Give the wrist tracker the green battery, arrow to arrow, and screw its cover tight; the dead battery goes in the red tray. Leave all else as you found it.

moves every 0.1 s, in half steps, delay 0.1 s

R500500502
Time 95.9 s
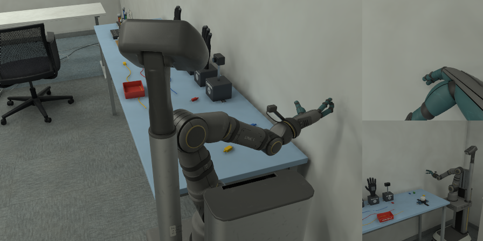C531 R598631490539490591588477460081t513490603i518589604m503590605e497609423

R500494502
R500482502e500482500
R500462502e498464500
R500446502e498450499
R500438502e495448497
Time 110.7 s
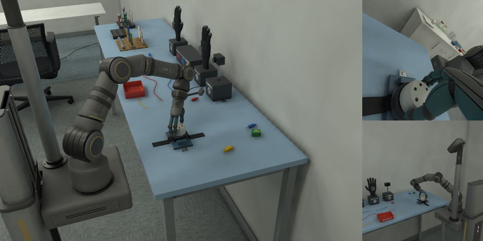C531 R490683541500600499458499409059t513505605i518575606m504578605e440610520

Rt500496499
R501500498
Ri500501500
hold
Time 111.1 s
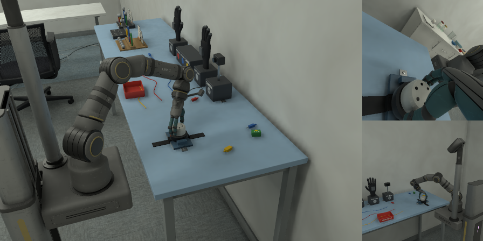C531 R490683541500600499458499409064t512501604i518578605m504578605e440610520

hold
R503498497
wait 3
Rt500503500i500498500m500498500
Rt500506500i500494500m500495500
Rt500506500
Rt500506500i500494500m500495500
Rt500505500i500499500m500495500
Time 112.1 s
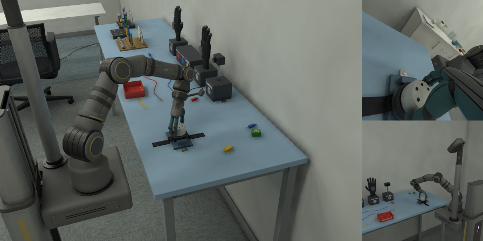C531 R490683541500600499458499409054t513506604i518573605m504572605e441610520

Rt500501500m500495500
Rt501513500i500491500
Rt502529495i499480498m500491498
R501500498t504543487i499471494m500486496
R501500498500484500500t504543486i499471494m500485497
R500500497500460500500t504544485i499469493m501484496
R500500497500428500500
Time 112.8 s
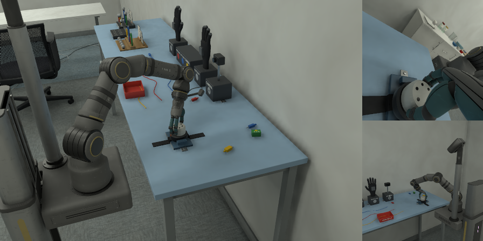C531 R490683541500600500466500406049t514509605i517572605m503570605e439609520

R503498497502398501500t502543485
R503498497500378500500m501485497
R503498497500370500500
R503500497500368500500
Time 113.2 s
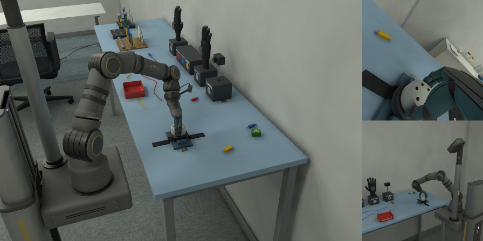C531 R490683541500600500528500404049t513508605i517571605m503570605e431601514

R501500498500368500500
R501498498500368500500
R503498500500368500500
R503500500500368500500
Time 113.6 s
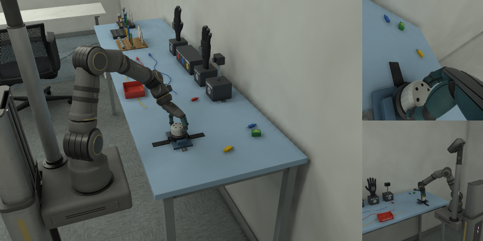C531 R490683541500600500587500451049t513508605i517571605m503570605e425592500

R501500498500370500500
R501500498500382500500
R501500498500398500500
R500500500500410500500
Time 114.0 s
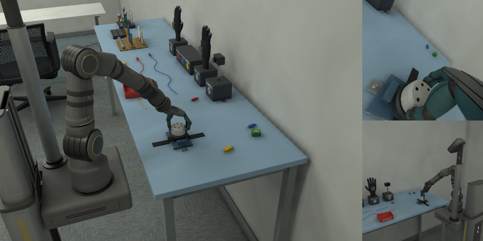C531 R490683541500600500598500519049t513508605i517571605m503570605e422589487

R500500500500424500500
R500500500500440500500t502544485i500470493
R501500498500454500500
R501500498500460500500
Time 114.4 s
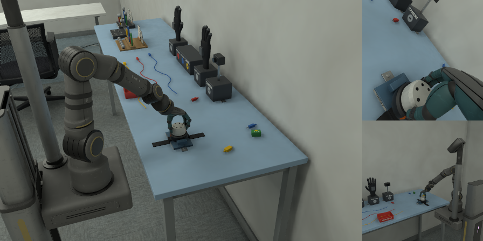C531 R490683541500600500584500555049t511509604i518571605m503571605e422588483

R501500498500462500500
R501500498500462500500
R501500498500460500500
R501500498499448502500t506543485
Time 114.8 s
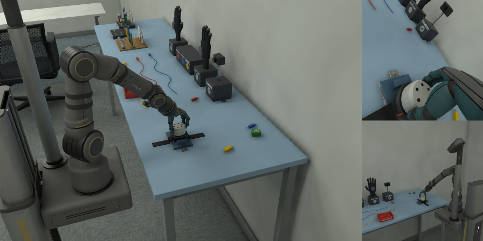C531 R490683541500600500570500571049t510509604i518571605m503571605e423588483

R503500500500430500500
R502500501502412501500
R502500501502394501500
R502500501502380501500
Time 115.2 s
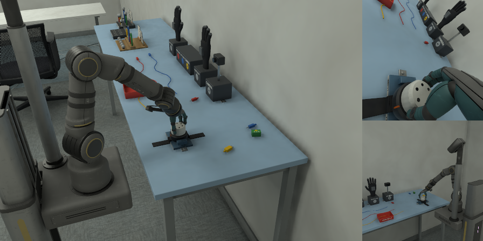C531 R490683541500600499532501595049t511509605i518571605m503571605e428590487

R502500501502372501500
R500500500502368501500e575540563
R500500500500366500500
R500500500499366502500
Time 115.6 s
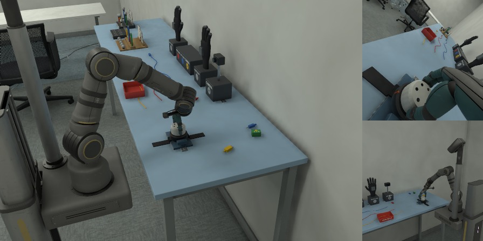C531 R490682541501600500459500591049t512508605i518571605m503570605e440595497

R500500500499366502500
R500500500499366502500
R498500499499366502500e543556551
R498500499499370502500
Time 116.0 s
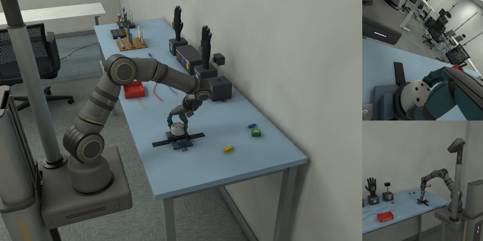C531 R490682541500600501407500537049t512508605i518571605m503570605e450604505

R498500499497382500500
R500500500497402500500
R501500498497434500500
hold
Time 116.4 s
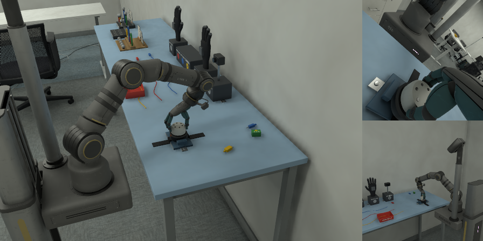C531 R490682541500600500402500479049t512508605i518571605m503570605e452610511

hold
hold
hold
Rt503536490i499475495m501488497
Rt501515498i499490499m500495499
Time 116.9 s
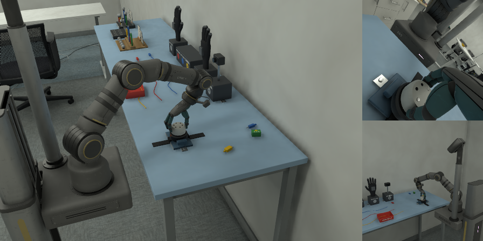C531 R490682541500600500404500474050t512508605i518571605m503571605e452611511

Rt500499500i500501500m500501500
Rt500499500i500501500m500501500
R500500500500502500500t500499500i500502500m500502500
R500500500500506500500t500499500i500502500m500502500
R498498499500524500500t500496499i500505500m500505500
